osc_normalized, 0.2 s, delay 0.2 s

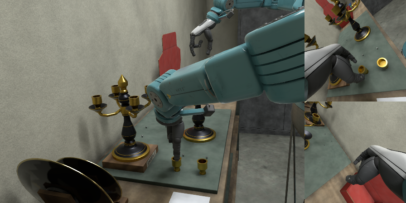R 471 -302 264, 0 0 -100, 95 32 0, 28, tips 15 17 124, 15 76 125, 6 44 74. L 459 214 74, 0 0 -100, -33 94 0, 28, tips 15 -17 124, 15 -76 126, 6 -44 74. Camera 288 810 408, 34 -89 -30, -94 -33 -8

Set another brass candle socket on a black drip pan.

[0.000, 0.000, 0.000, 0.000, 0.000, 0.000, 0.42, 0.000, 0.000, 0.000, 0.000, 0.000, 0.000, 0.000, 0.000, 0.000, 0.003, 0.000, -0.020, 0.000, 0.000, 0.000, 0.41, 0.000, 0.000, 0.000, 0.000, 0.000, 0.000, 0.000, 0.000, 0.000]
